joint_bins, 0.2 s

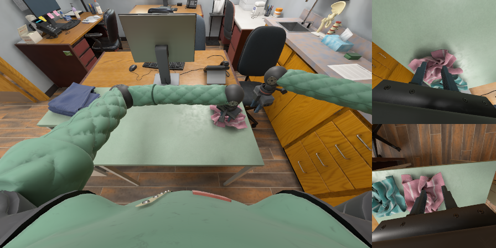R joints 75 72 -88 119 79 -82 -50, 634 -411 965, 0 0 -100, -99 -14 0, 38. L joints 68 10 -86 112 55 -91 53, 573 -231 957, 21 -15 -97, 71 70 5, 38. Torso joints 762. Base. Head 0 54. Camera 136 -7 1511, 58 0 -82, 0 -100 0

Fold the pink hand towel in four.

124 128 127 128 125 132 124 87 121 127 126 130 111 127 153 87 128 128 128 128 128 128
